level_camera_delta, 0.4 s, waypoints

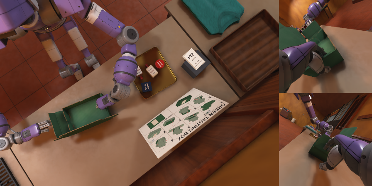R -504 1102 -10, 54 81 23, 74 -59 32, 56, tips 15 11 124, 24 82 126, 7 82 125, -10 40 66. L -199 1131 115, -5 100 -7, 92 7 39, 26, tips 15 -26 124, 24 -67 125, 6 -67 125, -11 -39 66. Base. Camera 1179, 0 99 15, 100 0 0

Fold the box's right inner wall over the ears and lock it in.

R555495521502500496501t500500500i500500500m499501500r500500500 L498512502506501500499t500500500i500500500m500500500r501497510 B500500500
